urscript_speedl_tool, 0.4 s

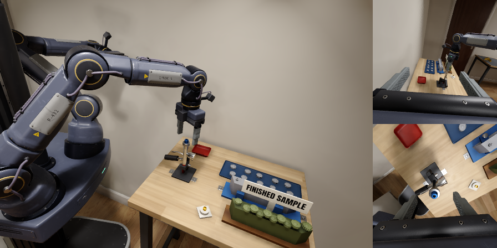R 39 407 654, 0 100 0, 63 0 -78, 79. L -246 228 955, 89 13 -44, -43 -12 -90, 110. Base. Camera 606, 4 48 88, 100 -9 0

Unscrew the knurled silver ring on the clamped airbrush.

speedl(in_tool([0.000, -0.003, 0.059, -0.01, 0.01, 0.03]), a=5) # right
rq_move(166) # right
speedl(in_tool([0.000, 0.000, 0.000, 0.00, 0.00, 0.00]), a=5) # left
rq_move(0) # left
set_base([0.000, 0.000, 0.000])
